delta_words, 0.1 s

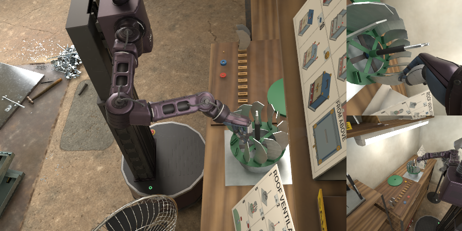R 40 1154 786, 16 85 -51, 98 -9 16, 0, tips 12 35 105, 14 44 106, 5 37 54, -8 35 48, -18 35 44. Base. Camera 1356, -14 77 62, 98 18 0

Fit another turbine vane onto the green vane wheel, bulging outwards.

R right 10 near 6 ccw 9t501509497i501492498m500500500r500500500l500500500
